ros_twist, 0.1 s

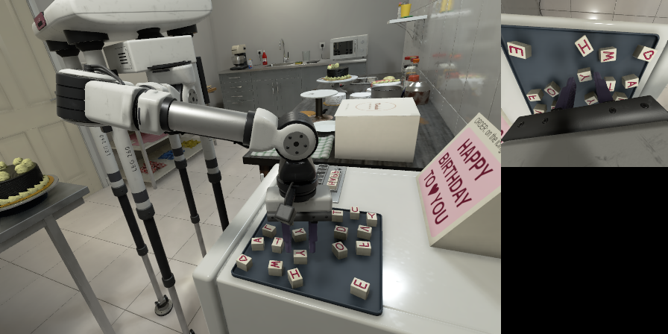R 744 -86 46, -1 0 -100, -80 -61 0, 34. Base. Camera 989 -406 409, -68 60 -42, 70 70 -12

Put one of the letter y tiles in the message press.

twist: {linear: {x: 0.000, y: -0.006, z: -0.048}, angular: {x: 0.00, y: 0.00, z: 0.00}}
gripper: {position: 0.034}
cmd_vel: {linear: {x: 0.000, y: 0.000}, angular: {z: 0.00}}
